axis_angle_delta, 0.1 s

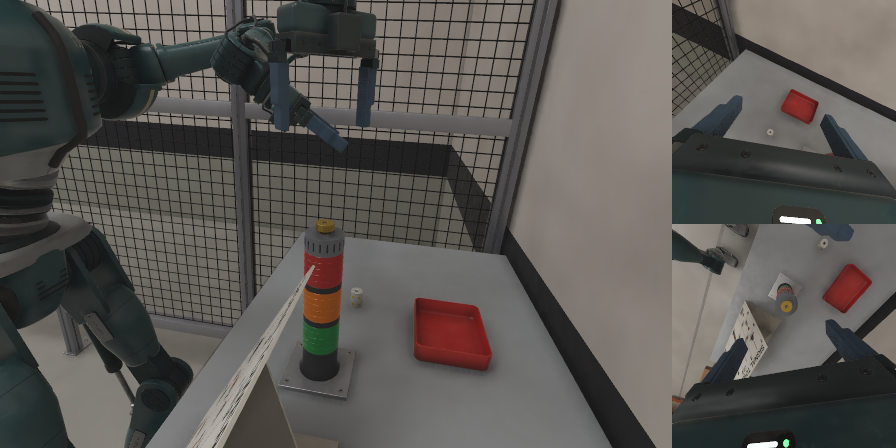R 554 -32 1171, 1 1 -100, 71 70 1, 110. L 532 160 1121, 78 25 -57, 30 -95 -1, 110. Base. Camera 657 -506 1217, -16 92 -36, 98 19 5

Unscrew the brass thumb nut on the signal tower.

right position: 0.0 0.0 -2.4
left position: 0.0 0.0 -2.4
base: 0.0 0.0 0.0
